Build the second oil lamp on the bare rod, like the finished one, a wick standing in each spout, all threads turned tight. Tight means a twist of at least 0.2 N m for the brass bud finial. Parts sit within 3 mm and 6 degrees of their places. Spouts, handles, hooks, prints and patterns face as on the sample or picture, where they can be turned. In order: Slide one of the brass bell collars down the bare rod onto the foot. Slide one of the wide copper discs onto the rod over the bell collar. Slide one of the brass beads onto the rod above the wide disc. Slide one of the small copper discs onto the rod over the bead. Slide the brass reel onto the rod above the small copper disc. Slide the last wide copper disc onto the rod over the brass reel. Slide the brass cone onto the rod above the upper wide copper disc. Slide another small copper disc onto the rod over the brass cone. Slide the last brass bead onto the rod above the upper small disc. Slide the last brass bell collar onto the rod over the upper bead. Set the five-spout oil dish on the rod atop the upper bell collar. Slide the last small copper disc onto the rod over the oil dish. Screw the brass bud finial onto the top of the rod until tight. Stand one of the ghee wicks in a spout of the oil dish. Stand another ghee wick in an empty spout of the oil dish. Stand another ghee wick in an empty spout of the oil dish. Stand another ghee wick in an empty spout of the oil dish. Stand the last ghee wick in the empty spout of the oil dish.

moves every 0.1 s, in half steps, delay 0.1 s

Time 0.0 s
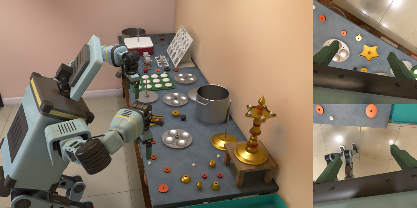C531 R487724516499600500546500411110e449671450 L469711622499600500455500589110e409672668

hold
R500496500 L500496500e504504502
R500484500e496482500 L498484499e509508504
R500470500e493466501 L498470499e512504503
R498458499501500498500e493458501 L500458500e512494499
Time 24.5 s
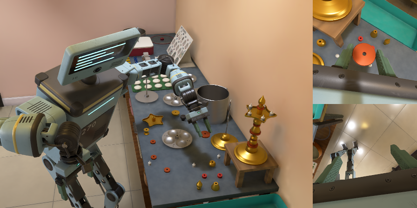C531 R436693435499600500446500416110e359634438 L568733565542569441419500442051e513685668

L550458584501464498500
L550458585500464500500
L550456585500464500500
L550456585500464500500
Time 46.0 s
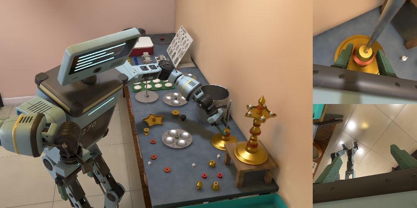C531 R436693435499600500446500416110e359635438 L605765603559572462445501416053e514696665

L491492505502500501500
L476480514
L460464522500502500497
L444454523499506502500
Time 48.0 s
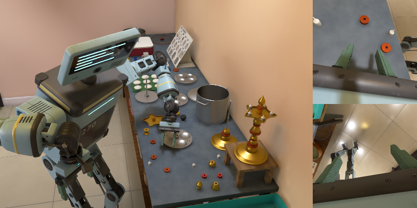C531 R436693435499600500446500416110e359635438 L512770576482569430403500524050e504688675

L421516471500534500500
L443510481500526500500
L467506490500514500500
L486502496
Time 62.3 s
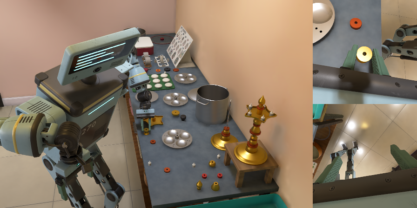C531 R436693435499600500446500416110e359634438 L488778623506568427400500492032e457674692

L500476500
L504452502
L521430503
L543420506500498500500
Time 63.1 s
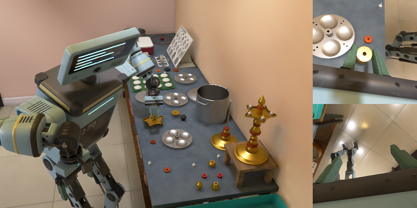C531 R436693435499600500446500416110e359634438 L505752626506569427400499492032e457656689

L585436510499496497500
L589438507
L591442501500498500500
L594448496500496500500
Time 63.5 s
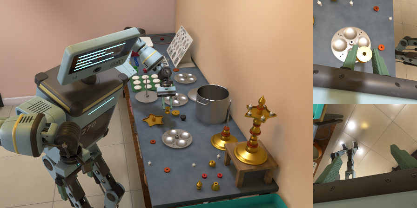C531 R436693435499600500446500416110e359634438 L522739628507568428400500490032e461653688

L595452492
L596456490498496499500
L598460487498496499500
L600464483501496498500
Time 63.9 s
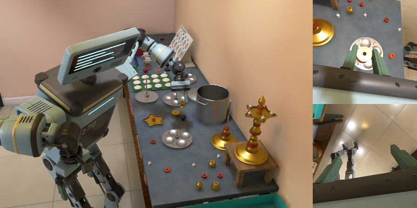C531 R436693435499600500446500416110e359634438 L546728625509568427401499487032e475656686

L599468478501496498500
L600470477500494500500
L601470475
L601470475498496499500
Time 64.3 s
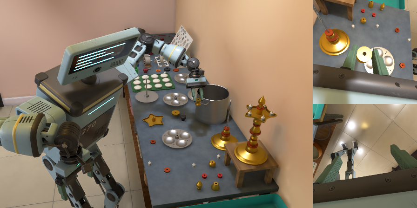C531 R436693435499600500446500416110e359634438 L568721620511569428401499485032e491664682

L601470475499494497500
L601470475501494498500
L596472475500496500500
L591474477500496500500e581580426
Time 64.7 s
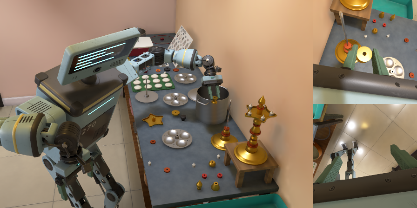C531 R436693435499600500446500416110e359634438 L590715615513568428402499481032e508683673

L572478480501496498500
L549482484
L523490493
hold
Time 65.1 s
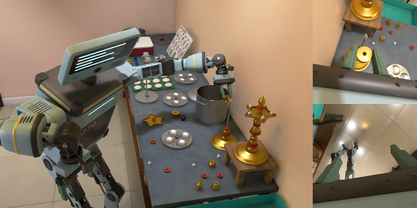C531 R436693435499600500446500416110e359634438 L601712612515569429402500480032e518690661

hold
hold
L502484496498500499500
L502468495
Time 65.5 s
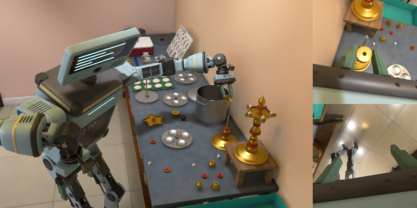C531 R436693435499600500446500416110e359634438 L602711612515568428402500479032e518689661

L502456490496500500500
L505452485494500499500
L508464473
L507482464496500498500
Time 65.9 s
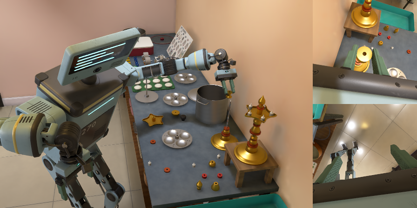C531 R436693435499600500446500416110e359634438 L603702608515566426402500479032e521688658

L506496466496500498500
L507500475
L504504486
L500508496
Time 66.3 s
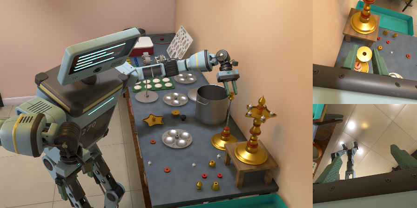C531 R436693435499600500446500416110e359634438 L604701602516565425402500480032e522689656

L499510502
L499510502
L499512502
L499514502
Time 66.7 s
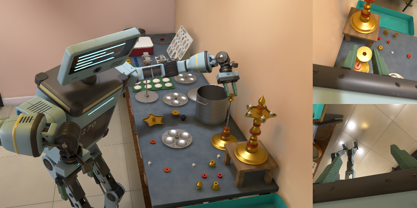C531 R436693435499600500446500416110e359634438 L604704603516565425402500479032e522690656

L499512502
L499510502
L499512502
L499512502
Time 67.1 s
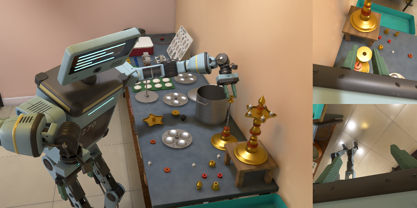C531 R436693435499600500446500416110e359634438 L604706603516564425402500479032e521690657

L501508503
hold
hold
hold
L500514500506500501500
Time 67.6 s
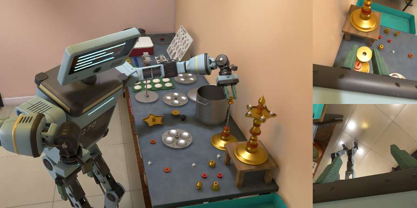C531 R436693435499600500446500416110e359634438 L604708603516564425402500479032e521691657

L502526496510500502500
L502534496508500501500
L501538498
L500554500
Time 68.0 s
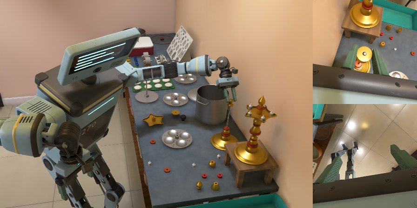C531 R436693435499600500446500416110e359634438 L604714602515568429402500479032e521692657

L500572500
L500586500
L500592500
L500592500
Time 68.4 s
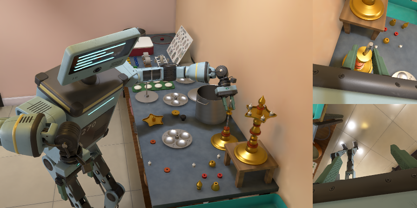C531 R436693435499600500446500416110e359634438 L604731602515568428402500479032e520698657

L500586500
L499568502
L499550502502500501500
L500532500
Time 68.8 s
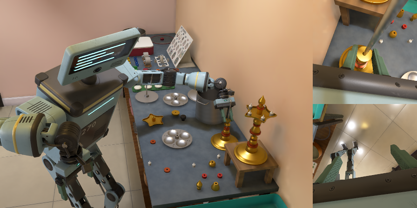C531 R436693435499600500446500416110e359634438 L604747602515568428402500479032e520703655

L498522499
hold
hold
hold
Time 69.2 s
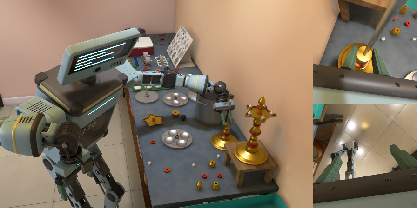C531 R436693435499600500446500416110e359634438 L604751602515568428402500479032e520705654

L500500500500500500500
hold
hold
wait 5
L500500500500500500516
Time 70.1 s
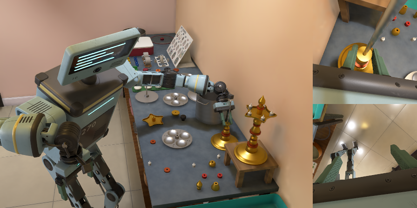C531 R436693435499600500446500416110e359634438 L604751602515568428402500479032e520705654

hold
hold
hold
hold
L499494508
